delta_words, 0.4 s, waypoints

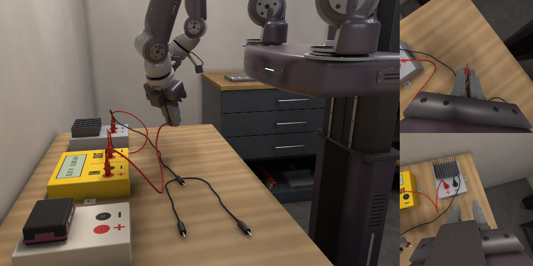R -152 181 1087, -62 78 8, -7 -15 99, 31. L -73 246 895, 17 89 41, 83 9 -54, 11. Base. Camera 1215, 0 30 95, 100 0 0

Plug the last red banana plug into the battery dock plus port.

R right 0 tipaway 0 L left 20 up 15 near 113 tipnear 17 cw 15 tipleft 19 close 11 B500500500
